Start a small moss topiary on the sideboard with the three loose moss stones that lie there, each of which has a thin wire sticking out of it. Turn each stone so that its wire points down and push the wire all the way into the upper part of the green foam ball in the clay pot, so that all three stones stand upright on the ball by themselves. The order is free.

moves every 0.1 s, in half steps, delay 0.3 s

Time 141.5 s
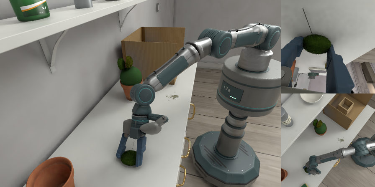C534 R490640339488586451591489459066e575558422

hold
R511496518
R519496536
R526494553
R528494560
R528494565
R530496566
R530496561
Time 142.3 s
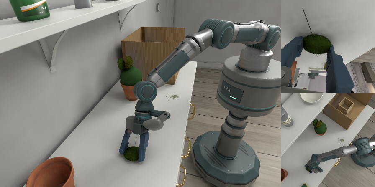C534 R493640345488586451591489459066e575546424

R528496559
R523496548
R517496538500498500524
R510496520
hold
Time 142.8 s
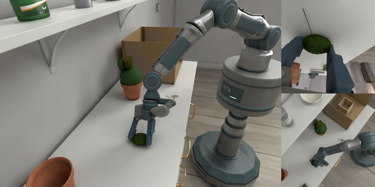C534 R500639361488586450591489459066e578530432

R504498501
hold
hold
hold
hold
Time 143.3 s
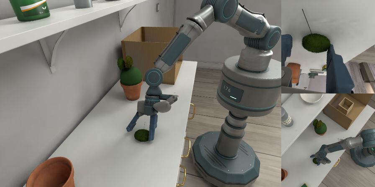C534 R502639366488586450591490460090e578526435

hold
R501498498
hold
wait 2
R509478503510494497500
R515460505522486493500
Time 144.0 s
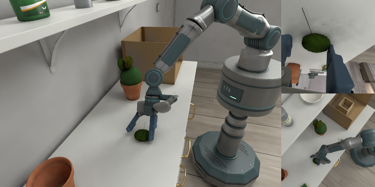C534 R502639366488586450591489460090e578527434

R516458510533478490500
R512470519541472487500
R509480522543472485500
R507484523543472487500
R506486519536476489500
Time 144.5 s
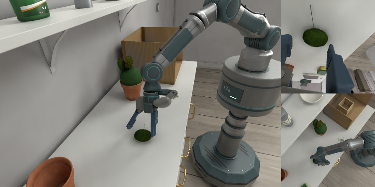C534 R505632368501595469596490472090e579528431

R506488515528482493500
R504494512517490495500
hold
hold
hold
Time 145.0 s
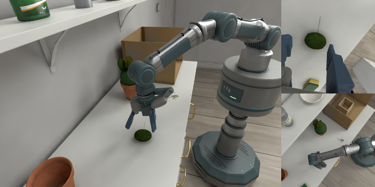C534 R506629371512599497598488487090e577542425

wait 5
R503496503
hold
hold
hold
R501522503
R500544500
R500552500
R502540501
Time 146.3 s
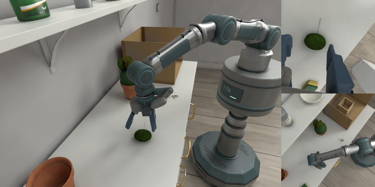C534 R506629372513599498598487487090e576545424

R503524503
R505510504
hold
hold
hold
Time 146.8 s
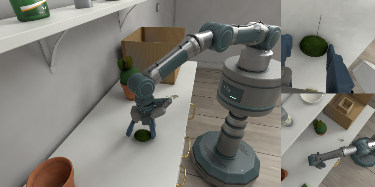C534 R506641372513599499598487487090e575552423

R501498503500502500460
R501498503500502500460
R503498503499500502460
R503496503499498502460
R504496501500500500460
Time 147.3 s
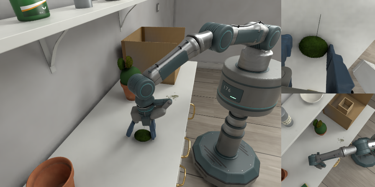C534 R506641372513599498598487486090e575552423

R504498501500500500490
R503498503500500500490
R503496503500500500490
hold
hold
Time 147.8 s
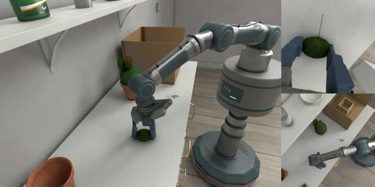C534 R506641371512599498598488487067e575552423

hold
R503496503
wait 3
R499464504496508505500
R492430506491516514500
R473408516483526526500
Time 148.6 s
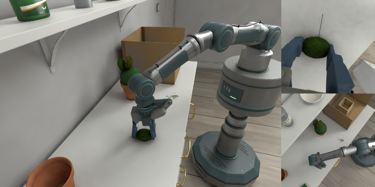C534 R506641372512599499598488487067e575552423

R455412531475532536500
R444414546472534543500
R445418555471534547500
R454418560470534549500
R463418565470532549500
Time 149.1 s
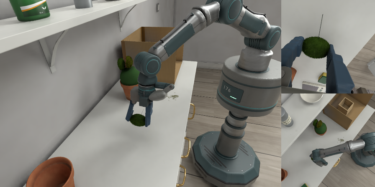C534 R498623376489598483594505467066e580527430

R473418567470530549500
R481420567473528548500
R490432558477524541500
R499444546480518533500
R499452544481514530500
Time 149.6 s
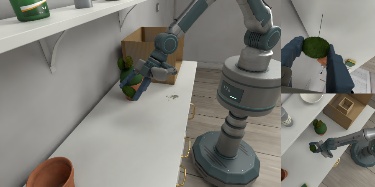C534 R487601393442575469571529436066e594500446

R500444549480516533500
R506432563475520540500
R509426577470522545500
R508430585467522548500
R505440589467524548500
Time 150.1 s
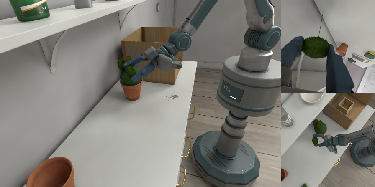C534 R486586407417546469548534419066e603490453

R506450593467526546500
R506462593465526545500
R504474586465524545500
R501490564469520540500
R500500536476516534500
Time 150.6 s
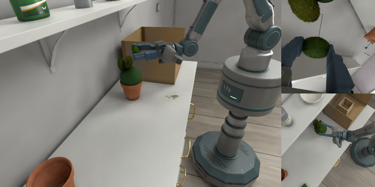C534 R489570431402500483517520403066e602489458

R502502513483510524500
hold
R502498501
hold
hold
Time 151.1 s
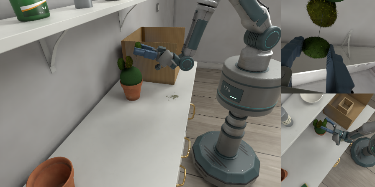C534 R489568442405470499501500400066e589501455

hold
hold
R503498499
hold
hold
R501498496
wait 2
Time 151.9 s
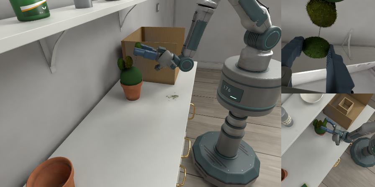C534 R489568442405470499501500400066e588502455

hold
R502510501499500496500
R498522499498498493500
R496524499498498493500
R497522501
R499514502499500497500
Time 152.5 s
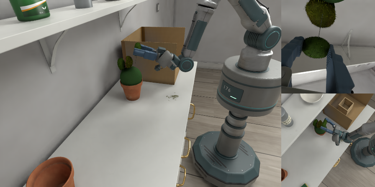C534 R488570442404472499501500400066e587502454

R500506500
R503502499
R503502499
hold
R502500501
